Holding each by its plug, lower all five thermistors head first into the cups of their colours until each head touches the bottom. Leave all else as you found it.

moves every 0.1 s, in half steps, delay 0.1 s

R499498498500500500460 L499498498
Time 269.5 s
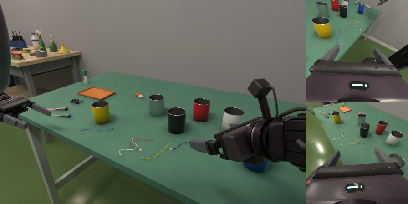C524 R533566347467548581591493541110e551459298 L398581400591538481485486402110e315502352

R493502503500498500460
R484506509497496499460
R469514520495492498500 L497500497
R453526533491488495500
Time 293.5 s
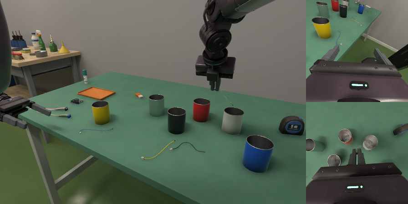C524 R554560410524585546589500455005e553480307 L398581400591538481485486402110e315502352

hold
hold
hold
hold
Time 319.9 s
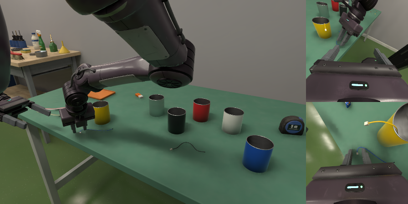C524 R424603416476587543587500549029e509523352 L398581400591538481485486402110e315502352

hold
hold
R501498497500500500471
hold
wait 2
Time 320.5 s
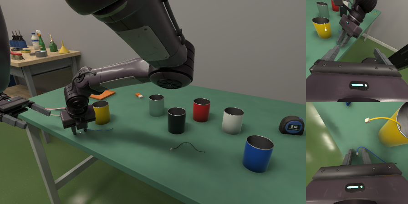C524 R424604416475587543587501550029e509524352 L398581400591538481485486402110e315502352

hold
hold
hold
hold
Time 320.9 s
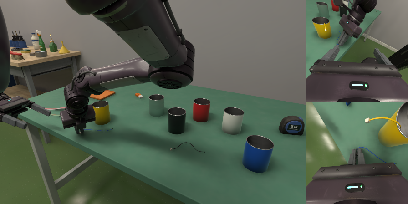C524 R424604416475587543587501550005e509524352 L398581400591538481485486402110e315502352

hold
hold
R504488498500502500500
R507476497500504500500
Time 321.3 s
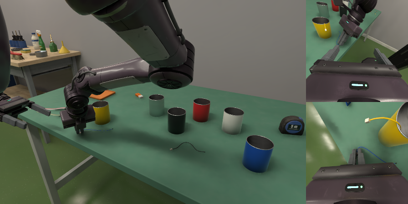C524 R424604416475587543587501550005e509524352 L398581400591538481485486402110e315502352

R509454496500506500500
R512434497500510500500
R518418497499514498500
R521412493499514498500
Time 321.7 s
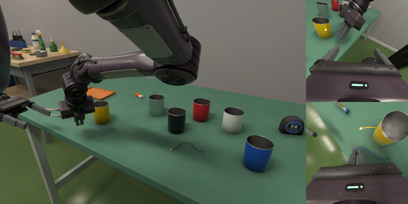C524 R427592416478587544590501544005e512522352 L398581400591538481485486402110e315502352

R533416490500516500500
R551428487500516500500
R570442481499516498500
R586454477497516499500
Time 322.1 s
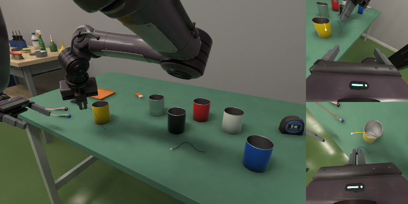C524 R435575414483587547594500533005e517518351 L398581400591538481485486402110e315502352

R598462474498516501500
R603468472500516500500
R603470472499516498500
R603468472499516498500
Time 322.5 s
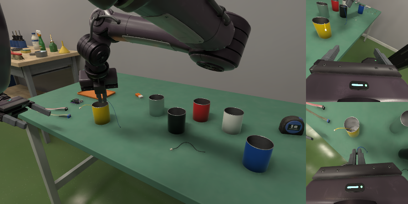C524 R457567408489587548598500521005e530512343 L398581400591538481485486402110e315502352

R603468472498514501500
R601468472498514501500
R601468472500516500500
R601470472500516500500
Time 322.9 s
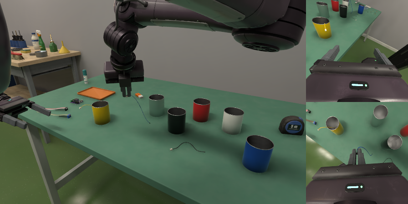C524 R479560402494587549599501510005e544501329 L398581400591538481485486402110e315502352

R600472471500516500500
R602476470499516498500
R603484472499516498500
R603490472500514500500
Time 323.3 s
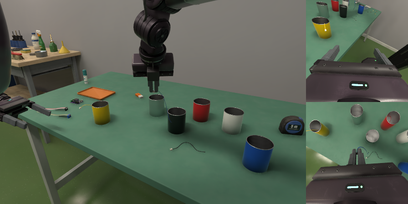C524 R502554396501587549600500497005e552484311 L398581400591538481485486402110e315502352

R605494471500514500500
R605498471500516500500
R605498471500516500500
R602498470500516500500
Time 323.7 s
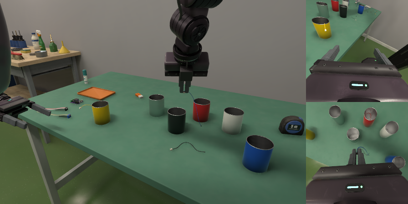C524 R526554390507588548599500486005e552465295 L398581400591538481485486402110e315502352

R592498472500514500500
R579498477500514500500
R562498482499516498500
R546498485499516498500
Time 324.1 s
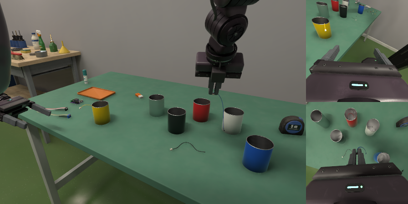C524 R545554384512588547597500474005e548455287 L398581400591538481485486402110e315502352

R534498488500516500500
R528498488500516500500
R524498490499516498500
R524498490499516498500
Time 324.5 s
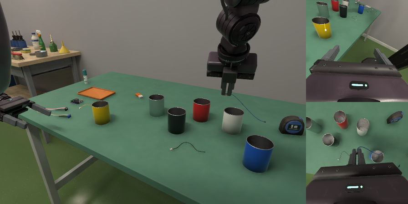C524 R553554382518588544593500463005e548454286 L398581400591538481485486402110e315502352

R522498491500514500500
R520498491500512500500
R515498494500508500500
R507498495500504500500
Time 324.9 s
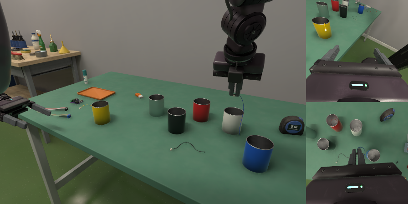C524 R558554381522588542588500453005e548454286 L398581400591538481485486402110e315502352

hold
hold
hold
hold
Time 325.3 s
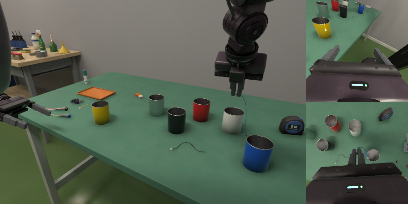C524 R559554380523588542588500452005e548454286 L398581400591538481485486402110e315502352

hold
R497498497
R495498498
R497498497
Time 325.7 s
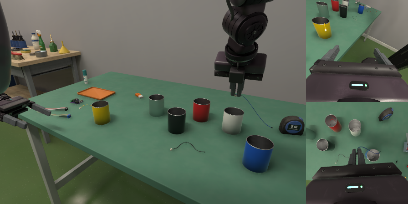C524 R559554380523588542588500453005e548454286 L398581400591538481485486402110e315502352

hold
hold
hold
hold
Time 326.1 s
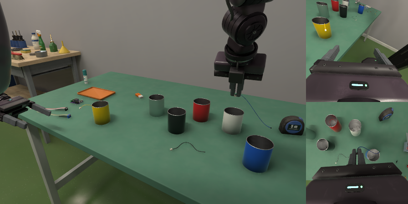C524 R559554380523588542588500453005e548454286 L398581400591538481485486402110e315502352

hold
hold
hold
hold
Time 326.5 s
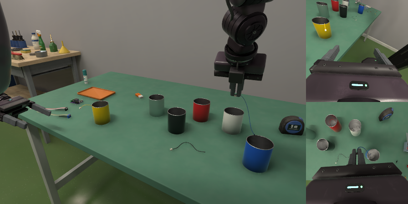C524 R559554380523588542588500453005e548454286 L398581400591538481485486402110e315502352

hold
hold
hold
hold
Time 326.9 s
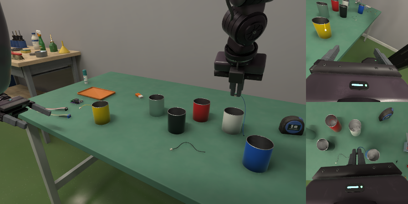C524 R559554380523588542588500453005e548454286 L398581400591538481485486402110e315502352

hold
hold
hold
hold
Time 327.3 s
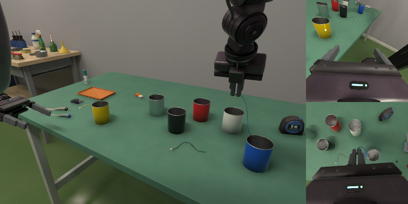C524 R559554380523588542588500453005e548454286 L398581400591538481485486402110e315502352

hold
hold
hold
hold
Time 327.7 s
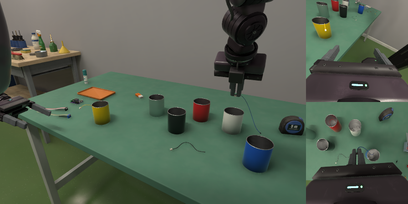C524 R559554380523588542588500453005e548454286 L398581400591538481485486402110e315502352

hold
hold
hold
hold
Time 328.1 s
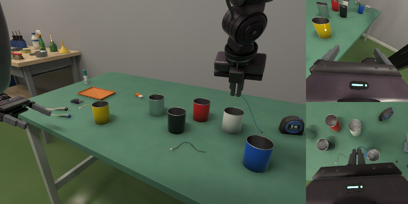C524 R559554380523588542588500453005e548454286 L398581400591538481485486402110e315502352

hold
hold
hold
hold
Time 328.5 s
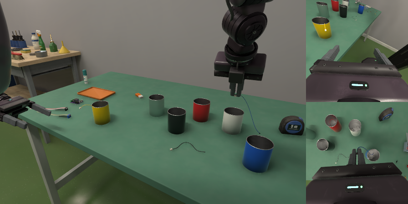C524 R559554380523588542588500453005e548454286 L398581400591538481485486402110e315502352

hold
R498504496
R498510496
R499518498502500499500
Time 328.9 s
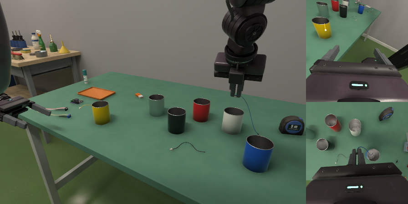C524 R559555380523588542588500453005e548454286 L398581400591538481485486402110e315502352

R501528497
R508536492
R512540488
R515542483
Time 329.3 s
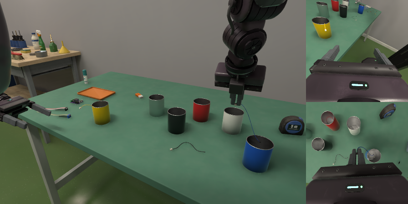C524 R560562380523588542588500452005e549456288 L398581400591538481485486402110e315502352

R520542481
R524542479
R526540478
R518538481
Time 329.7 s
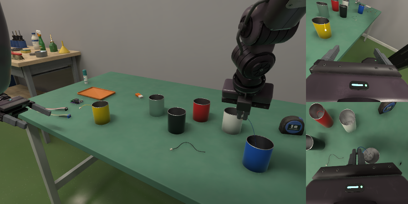C524 R565572376523588542588500453005e550458291 L398581400591538481485486402110e315502352

R512536486
R503530492
R497524497500502500500
R494516500
